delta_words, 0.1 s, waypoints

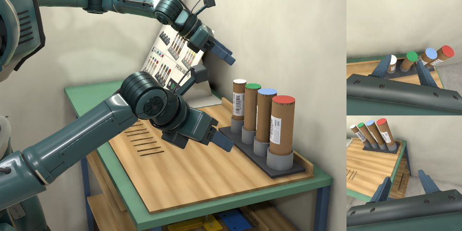R 61 413 869, 56 64 54, 70 -1 -71, 67. L 143 394 1357, 78 63 0, 1 -1 -100, 62. Base. Camera 656, -1 38 92, 100 3 0

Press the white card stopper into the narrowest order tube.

R up 1 tipaway 0 L left 47 up 9 near 51 cw 2 open 33 B501499500
